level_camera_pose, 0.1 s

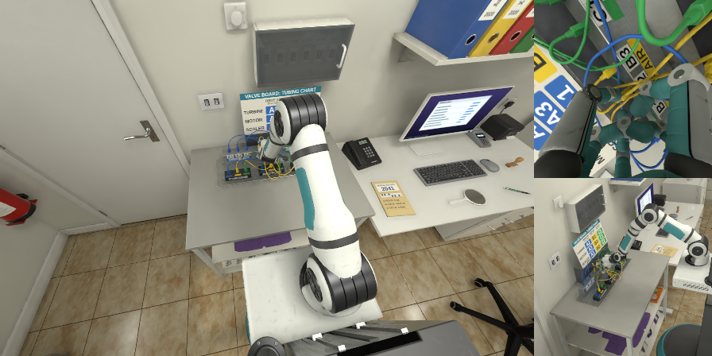R 9 762 780, -1 58 81, -99 9 -7, 27, tips 0 -17 146, 26 -8 108, 16 21 108, -12 16 146, 20 7 93. Base. Camera 1732, 0 81 59, 100 0 0
R502690445499558581401509493027t500500500i500500500m500500500r500500500l500500500 B500500500

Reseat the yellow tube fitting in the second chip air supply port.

R502692447499558581401509493027t500500499r500501500l499500501
